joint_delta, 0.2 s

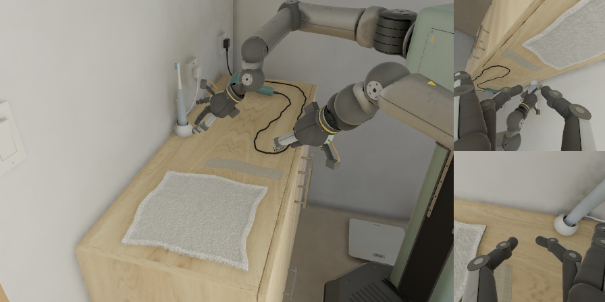R joints 90 77 -100 114 -65 -48 -121, 570 -507 101, 57 -44 -69, -53 -84 9, 29, tips 0 -29 144, 23 102 130, 0 18 144, -23 100 131. L joints 83 22 -75 106 -60 -2 -12, 492 -142 196, 7 -69 -72, 99 -2 12, 30, tips 0 29 144, 23 -98 133, 0 -19 144, -23 -98 133. Torso joints 734. Camera 980 452 655, -40 -75 -53, -88 48 0

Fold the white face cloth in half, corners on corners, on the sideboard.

R521462486466487536507509t500499501i500501500m500509502r500502498 L523464455480513483334510t500501501i500496496m500491502r500496496
